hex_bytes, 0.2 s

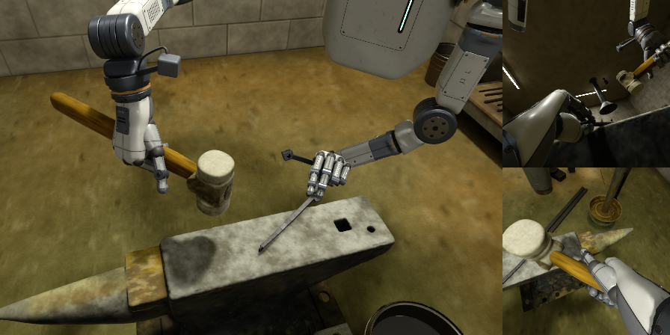R -108 452 444, 49 84 24, -41 47 -79, 0, tips 64 97 78, 21 34 77, 5 31 63, -11 29 57, -27 32 62. L 158 534 463, -32 2 -95, -4 100 3, 0, tips 15 -40 124, 24 -53 125, 6 -53 125, -10 -43 56, -22 -41 51. Camera 539, 4 71 70, 100 -6 0

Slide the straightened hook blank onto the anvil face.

8007F88048117FA808FFF8008008008008008008008008008008008008008008008127E67FC7537E26F5FF0800800800800800800800800800800800800800800800
